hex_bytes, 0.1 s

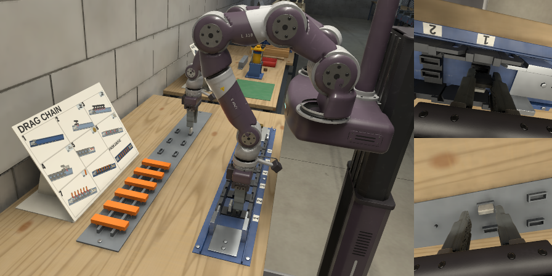R -23 593 1365, 0 100 0, -25 0 -97, 42. L 138 604 827, 0 100 0, -25 0 -97, 27. Base. Camera 656, 3 44 90, 100 -7 0

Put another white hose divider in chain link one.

7F58268198008008008DD8157E6822800800800FFF800800800
